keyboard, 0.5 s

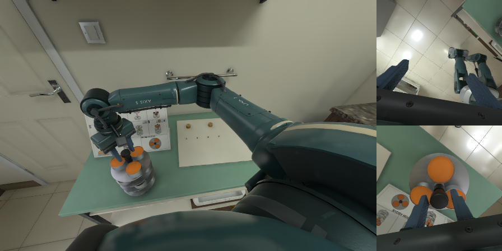R -228 377 277, 0 100 0, -55 0 -83, 42. L -471 96 -106, 0 100 0, 83 0 56, 110. Base. Head -34 41. Camera 598, 0 66 75, 100 0 0

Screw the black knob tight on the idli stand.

R> q4 x42
